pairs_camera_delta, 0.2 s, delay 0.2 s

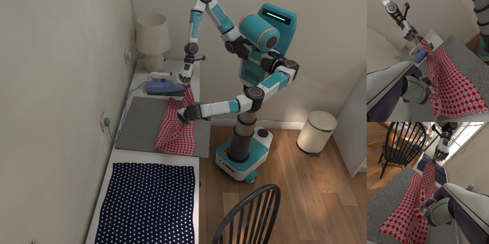R 29 -239 1769, -3 70 71, -27 68 -68, 0, tips 22 47 119, 21 61 122, 7 36 87, -9 31 82, -19 33 74. L 6 10 1528, -24 68 69, 12 73 -67, 0, tips 23 -49 118, 21 -63 123, 7 -36 87, -9 -31 79, -19 -32 72. Camera 1309, 2 -70 -71

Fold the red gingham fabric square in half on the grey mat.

R: position x=-44 y=-63 z=-53 rotation rx=-0.2 ry=+0.2 rz=+0.1 thumb thumb_x=+0 thumb_y=+4 thumb_z=-2 index index_x=+0 index_y=-2 index_z=+0 middle middle_x=+0 middle_y=+0 middle_z=+0 ring ring_x=+0 ring_y=+0 ring_z=-1 little little_x=+0 little_y=+0 little_z=+1 | L: position x=-44 y=-64 z=-52 rotation rx=-2.2 ry=-9.8 rz=-4.9 thumb thumb_x=+0 thumb_y=-5 thumb_z=-3 index index_x=+0 index_y=+4 index_z=-1 middle middle_x=+0 middle_y=+0 middle_z=+0 ring ring_x=+0 ring_y=+0 ring_z=-1 little little_x=+1 little_y=-1 little_z=+0
